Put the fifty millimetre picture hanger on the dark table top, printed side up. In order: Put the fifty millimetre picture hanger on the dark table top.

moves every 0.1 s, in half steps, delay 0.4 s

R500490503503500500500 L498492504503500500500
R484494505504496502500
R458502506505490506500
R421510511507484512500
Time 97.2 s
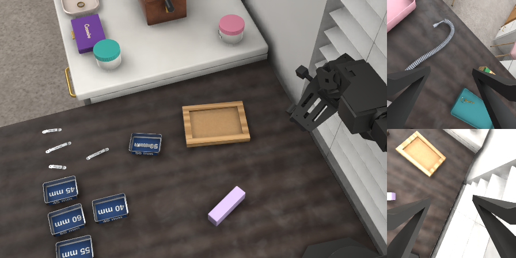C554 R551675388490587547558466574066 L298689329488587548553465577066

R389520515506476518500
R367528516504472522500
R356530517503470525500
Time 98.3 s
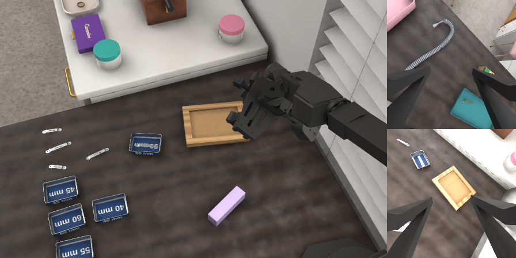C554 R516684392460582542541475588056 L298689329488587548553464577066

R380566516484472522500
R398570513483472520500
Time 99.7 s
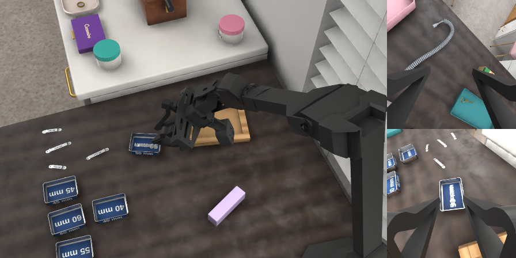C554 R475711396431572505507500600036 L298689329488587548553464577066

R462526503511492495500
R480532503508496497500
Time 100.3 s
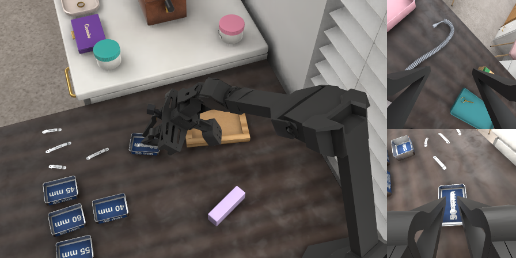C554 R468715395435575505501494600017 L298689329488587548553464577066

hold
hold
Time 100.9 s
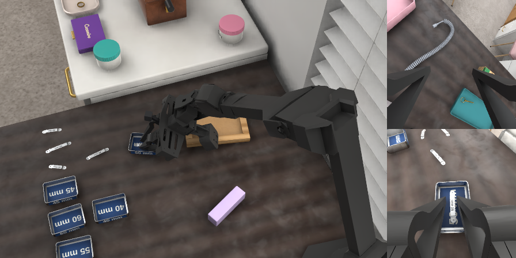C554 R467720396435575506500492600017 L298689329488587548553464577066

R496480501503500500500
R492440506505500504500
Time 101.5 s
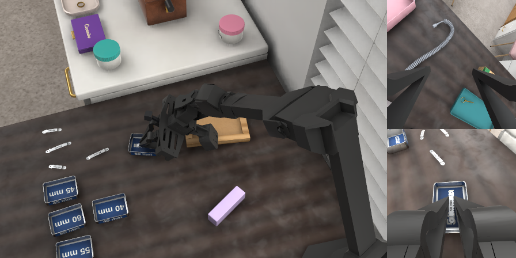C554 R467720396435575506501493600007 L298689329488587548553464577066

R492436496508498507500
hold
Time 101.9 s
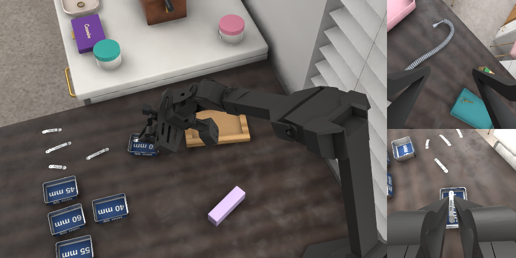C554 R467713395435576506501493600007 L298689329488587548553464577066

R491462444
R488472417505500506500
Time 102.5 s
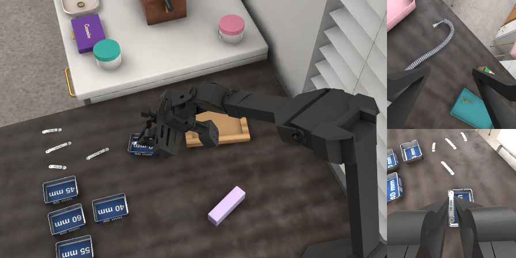C554 R467710389435576506501493600007 L298689329488587548553464577066

R499546486
R501532494499502498500
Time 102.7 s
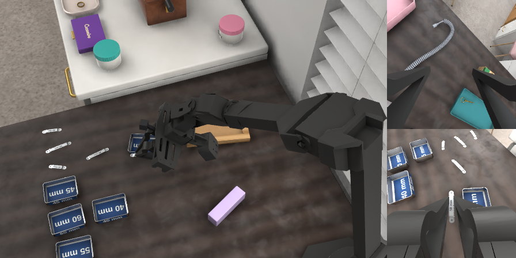C554 R466712382435576505501493600007 L298689329488587548553464577066

hold
hold
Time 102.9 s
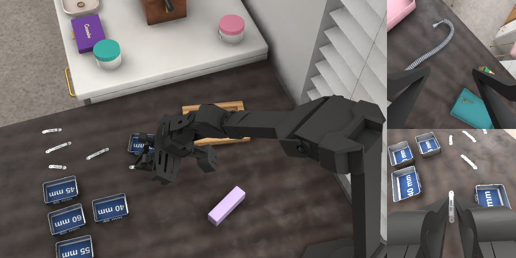C554 R466715377435576505500493600007 L298689329488587548553464577066

R499502498500500500515
hold
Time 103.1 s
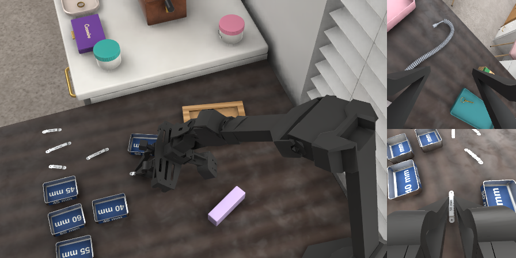C554 R466719376435576505500493600007 L298689329488587548553464577066

hold
hold
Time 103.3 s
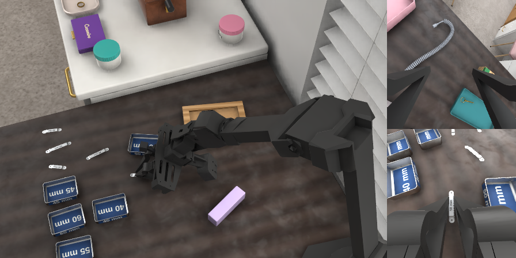C554 R466720376435576505500493600007 L298689329488587548553464577066

R501496504
R496468508504502502500
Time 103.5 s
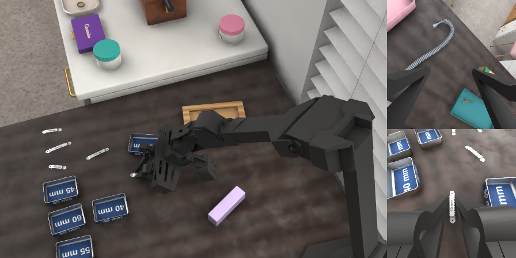C554 R466720376435576505500493600017 L298689329488587548553464577066

R495432511506502508522
R510400510508502514500
R526370508509502523540
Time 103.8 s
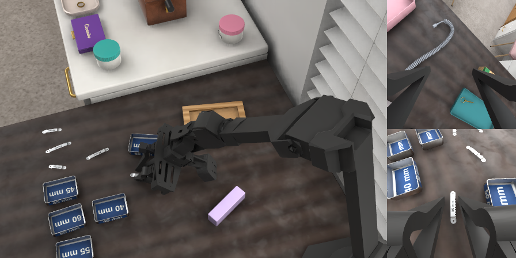C554 R465720376435576505500493600021 L298689329488587548553464577066

R545364504509502528500
R556378499506500528500
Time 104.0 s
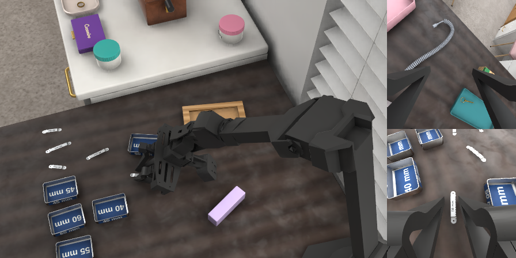C554 R466720376436577505500494600022 L298689329488587548553464577066

R546406498505500524500
hold
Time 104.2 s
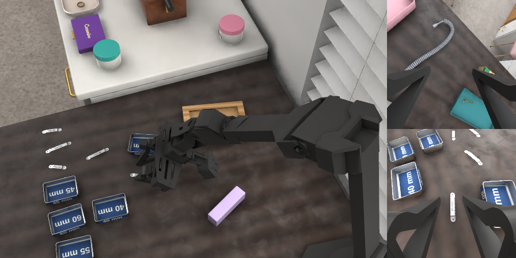C554 R466715376434575506501493600039 L298689329488587548553464577066

hold
hold
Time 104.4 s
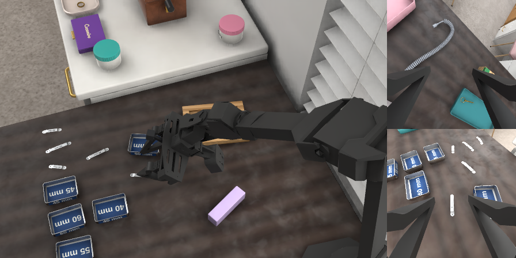C554 R470707376430571507501492600057 L298689329488587548553464577066

hold
hold
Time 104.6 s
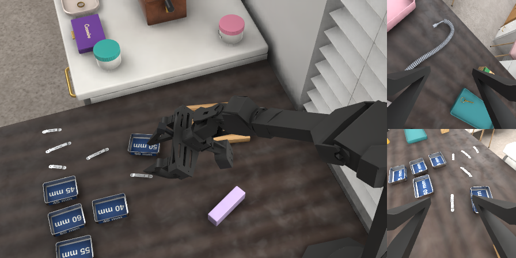C554 R474701376427568506501492600065 L298689329488587548553464577066

hold
hold
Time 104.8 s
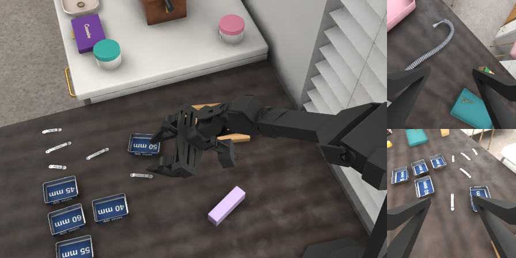C554 R475700376426567507502492600065 L298689329488587548553464577066

hold
hold
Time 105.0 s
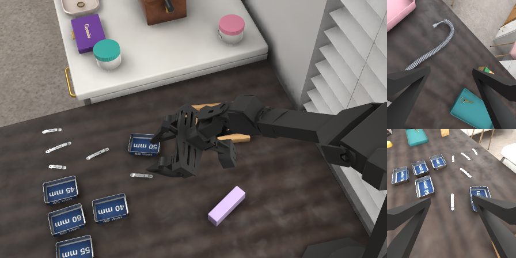C554 R475700376426567506502492600065 L298689329488587548553464577066

hold
hold
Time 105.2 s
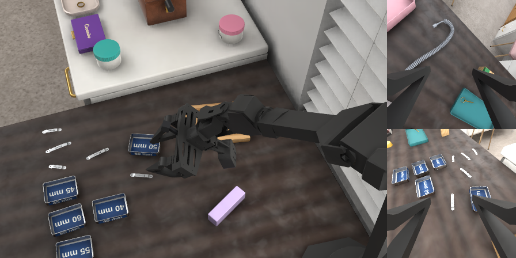C554 R475700376426567506502492600065 L298689329488587548553464577066

hold
hold
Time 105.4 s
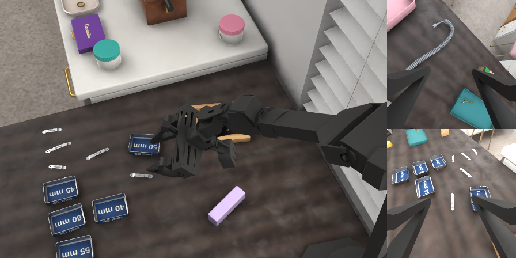C554 R475700376426567506502492600065 L298689329488587548553464577066

hold
hold
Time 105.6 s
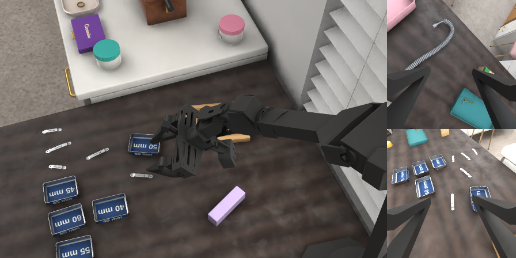C554 R475700376426567506502492600065 L298689329488587548553464577066

done
